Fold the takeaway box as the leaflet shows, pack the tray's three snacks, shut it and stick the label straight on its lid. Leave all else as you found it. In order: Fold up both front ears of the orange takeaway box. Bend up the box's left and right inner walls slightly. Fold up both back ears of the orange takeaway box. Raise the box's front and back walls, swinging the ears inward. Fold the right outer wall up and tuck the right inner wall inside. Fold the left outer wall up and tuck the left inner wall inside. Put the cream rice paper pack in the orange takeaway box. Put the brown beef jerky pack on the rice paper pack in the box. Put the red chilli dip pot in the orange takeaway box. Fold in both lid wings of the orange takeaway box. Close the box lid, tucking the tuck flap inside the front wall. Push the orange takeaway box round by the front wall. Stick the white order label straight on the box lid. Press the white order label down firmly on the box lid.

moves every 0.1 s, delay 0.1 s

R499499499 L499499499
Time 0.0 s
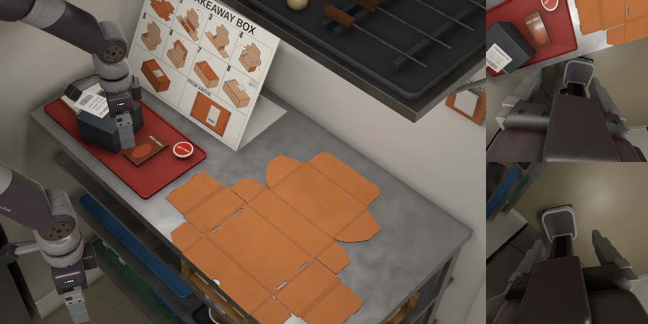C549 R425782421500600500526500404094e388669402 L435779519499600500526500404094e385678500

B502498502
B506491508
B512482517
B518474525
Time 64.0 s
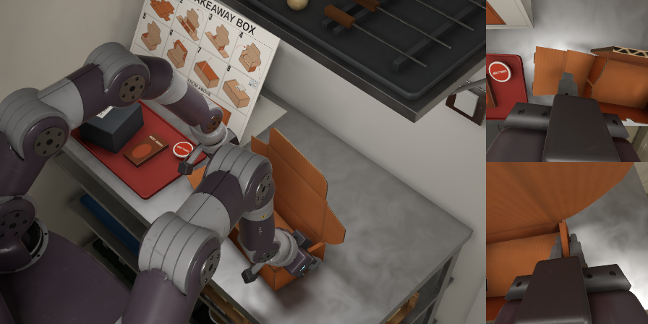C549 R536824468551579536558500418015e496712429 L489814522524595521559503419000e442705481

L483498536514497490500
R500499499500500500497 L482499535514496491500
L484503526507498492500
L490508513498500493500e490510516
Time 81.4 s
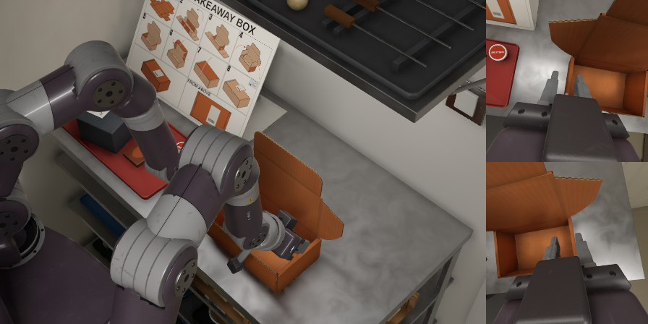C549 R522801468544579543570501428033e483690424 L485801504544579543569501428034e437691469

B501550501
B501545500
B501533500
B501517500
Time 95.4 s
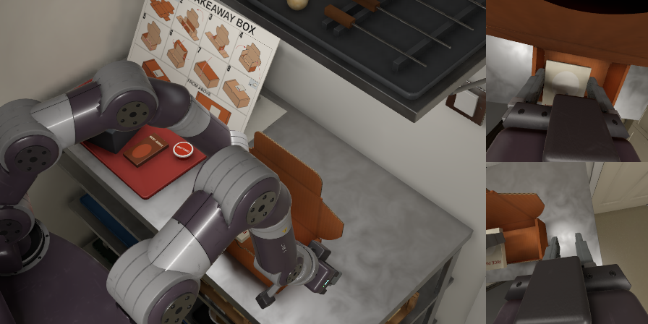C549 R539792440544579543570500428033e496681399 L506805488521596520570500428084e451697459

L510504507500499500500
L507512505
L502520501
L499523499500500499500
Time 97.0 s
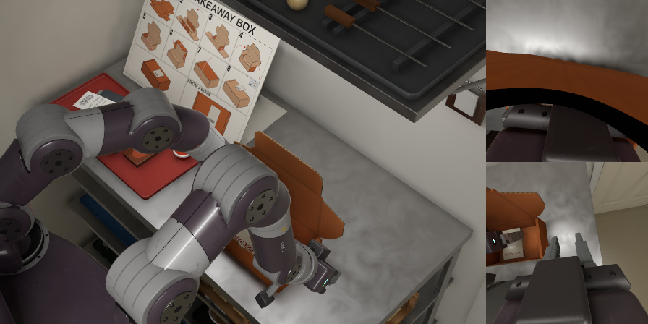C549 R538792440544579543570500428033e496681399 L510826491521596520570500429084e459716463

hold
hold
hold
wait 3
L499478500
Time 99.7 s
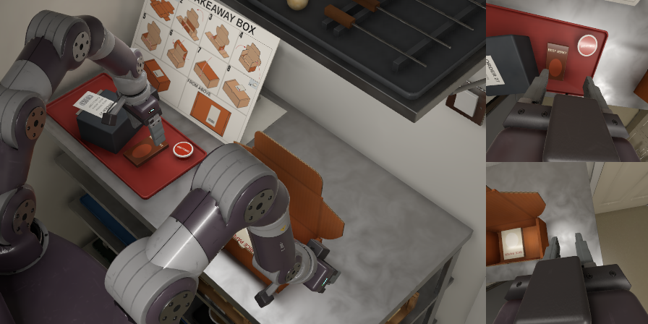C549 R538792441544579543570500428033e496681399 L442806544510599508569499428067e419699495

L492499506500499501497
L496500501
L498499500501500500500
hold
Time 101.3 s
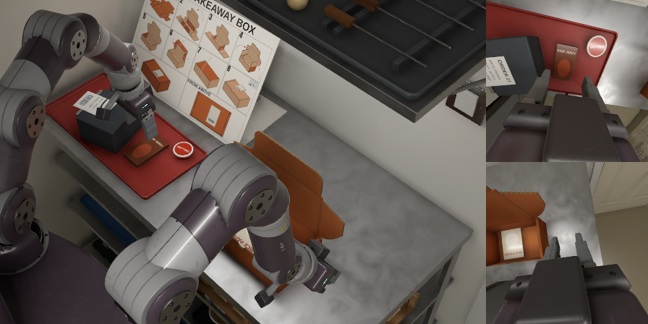C549 R538792440544579543570500428033e496681399 L441807547509599509570500428064e418701497

L499529503500500501500
L501526502
L502525501
L502523500
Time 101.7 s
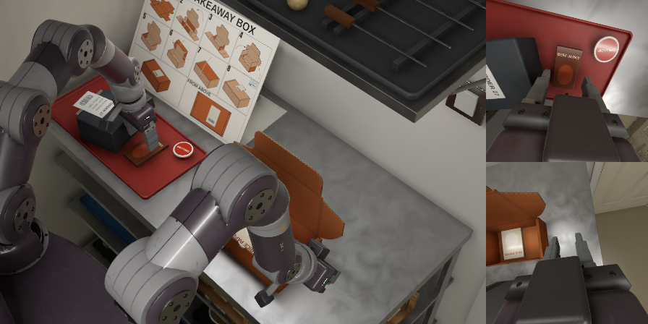C549 R538792441544579543570500428033e496681399 L440820548508599508569500428064e420711501

L501517500
L501512500
L501508500
L500504499
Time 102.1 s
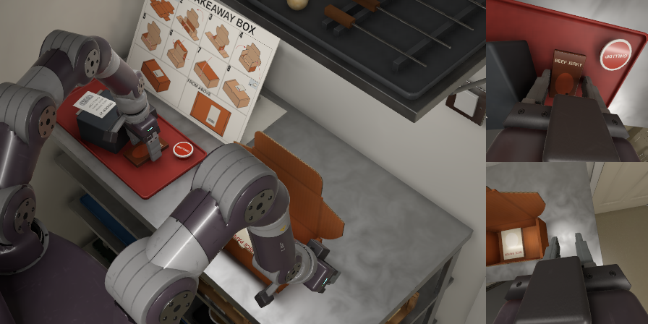C549 R538792440544579543570500428033e496681399 L441828548508599508570500428064e421717503

L500502499
hold
L500502499
hold
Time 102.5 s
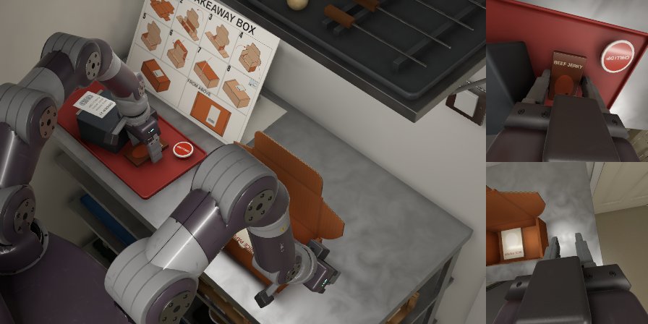C549 R538792440544579543570500428033e496681399 L441828549508599508570500428064e420717503

hold
L499502499501499500497
hold
L499502499500500500497
hold
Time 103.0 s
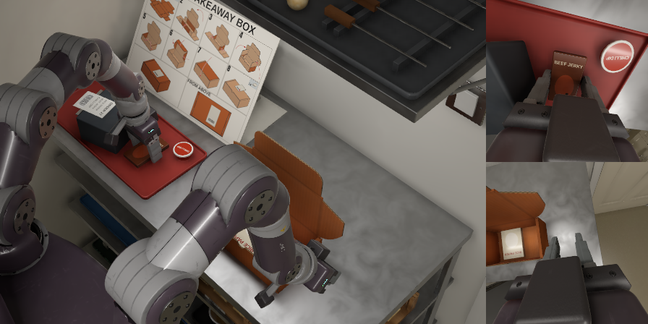C549 R538792440544579543570500428033e496682399 L441828548509599508570500429059e420717503

L499502500501500500497
hold
L499502500500500500497
hold
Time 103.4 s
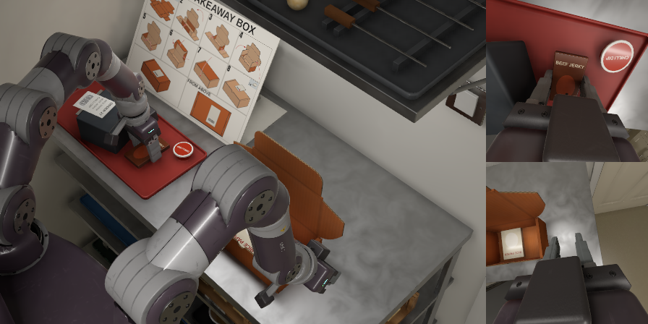C549 R538792440544579543570500428033e496681399 L441828548509599508570500429056e420717503

L499502500501500500497
hold
hold
L497480498500500501500
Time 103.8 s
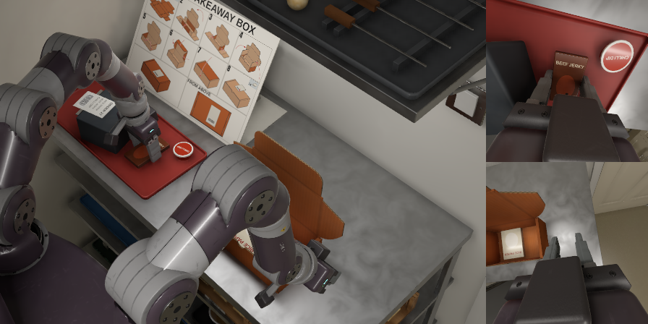C549 R538792440544579543570500428033e496682399 L441828548509599508570500428055e420717503

L496459495
L500450490
L506453482
L518468473500500500497
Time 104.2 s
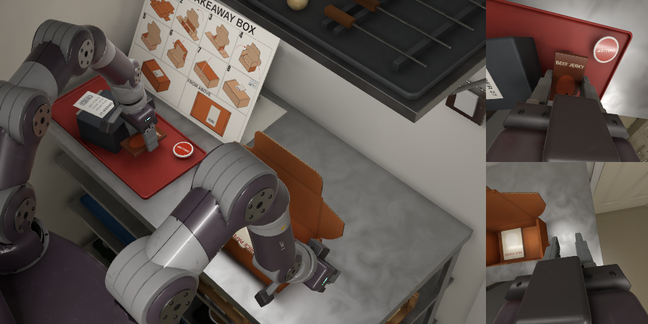C549 R538792441544579543570500428033e496681399 L441812545508599509570500428055e419701496

L529484466
L534494463
L535497462
L535498462
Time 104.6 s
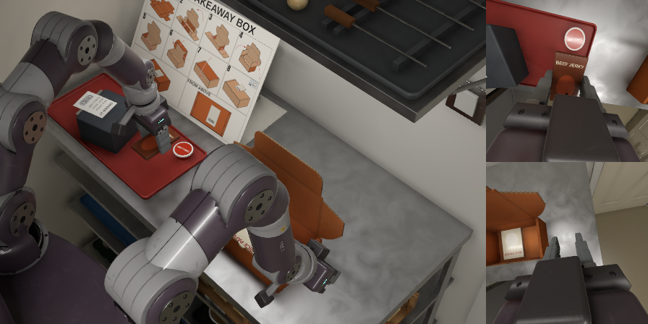C549 R538792440544579543570500428033e496681399 L453806531508599509570501429055e427695487

L534498461
L535498461
L535498462
L536499462499500499500
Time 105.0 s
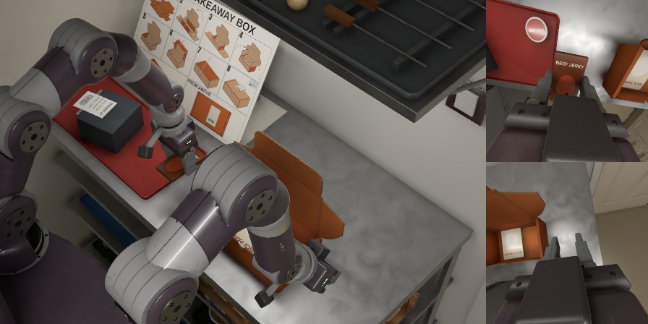C549 R538792440544579543570500428033e496681399 L468806514508599509570501429055e436693478

L537499463
L538500465
L539500466
L540500467
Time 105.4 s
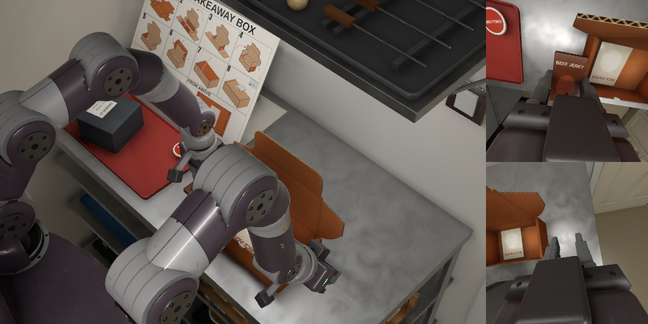C549 R538792440544579543570500428033e496681399 L485806499508599509570501429055e446695469

L539500469
L533500475
L525500481
L515499487
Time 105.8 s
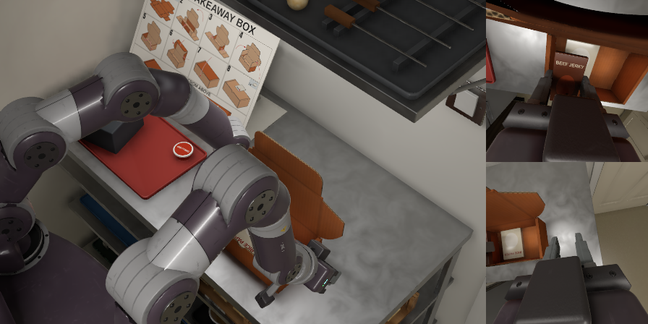C549 R539792440544579543570500428033e496681399 L500807487508599509570501429055e454699462

L507498492
L502498496
L500499498
L500499499
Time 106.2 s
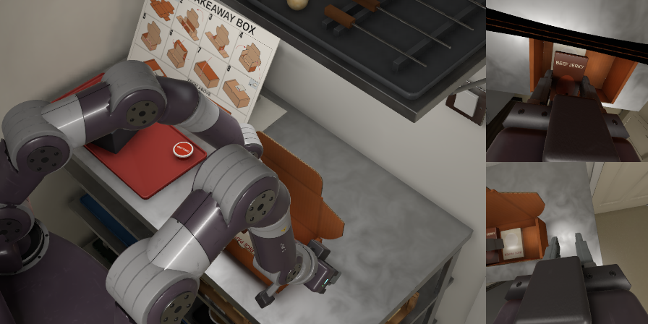C549 R538792440544579543570500428033e496681399 L503807484508599509570500429055e455699461

hold
hold
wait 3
L498499500
hold
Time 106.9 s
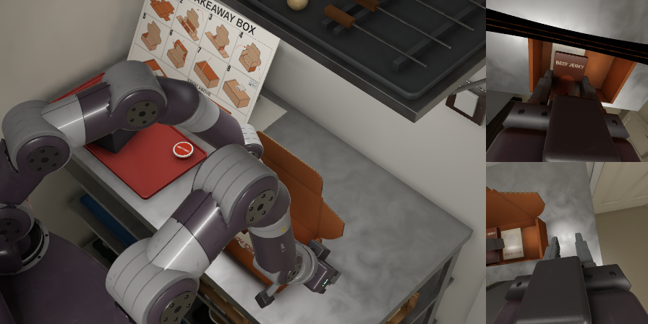C549 R538792440544579543570500428033e496681399 L503807484508599508570500429055e455699461

L498499500
hold
L499499500
L499501500
L499512502500499499500
L498524504
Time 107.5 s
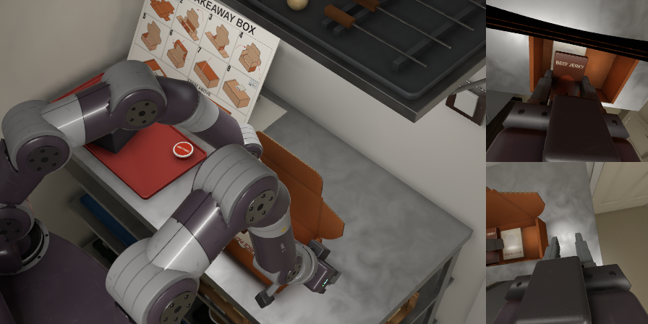C549 R538792440544579543570500428033e496681399 L503808484508599508570500429055e455701462

L499530504
L500531502
L499523500
L499512500
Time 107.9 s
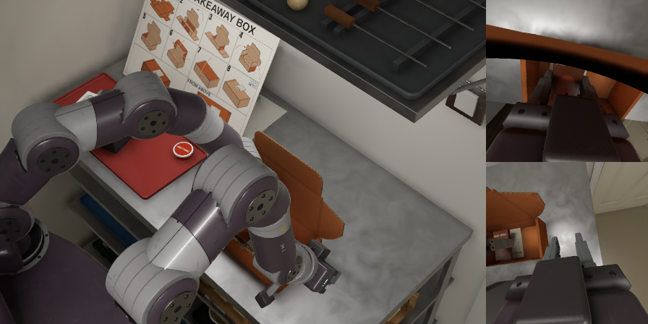C549 R539792440544579543570500428033e496681399 L504821486508599508571500429055e459710464

L499506500
L499504499
L499503499
L499502500500500500511
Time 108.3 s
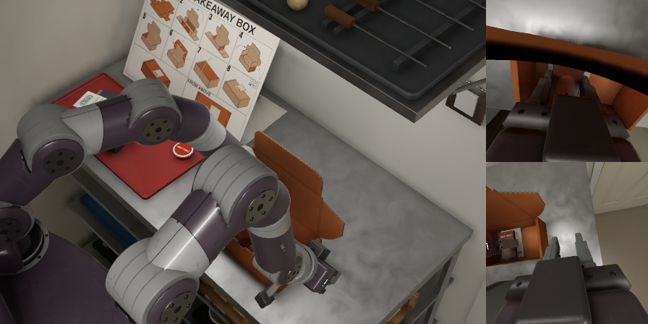C549 R538792440544579543570500428033e496681399 L504824486509599508571500429055e460712464

hold
hold
hold
hold
